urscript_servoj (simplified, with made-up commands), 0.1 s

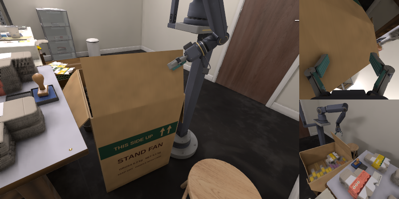R joints -26 73 33 139 75 -89 49, 345 89 828, 62 -47 -63, 77 52 38, 96. Camera 790 509 1059, -52 -64 -56, -80 59 7
servoj([-0.4619, 1.2663, 0.5818, 2.4324, 1.3162, -1.5481, 0.8528])
rq_move(0)

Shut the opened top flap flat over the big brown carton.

servoj([-0.3627, 1.2990, 0.4553, 2.4557, 1.1762, -1.5027, 0.8512])
rq_move(1)
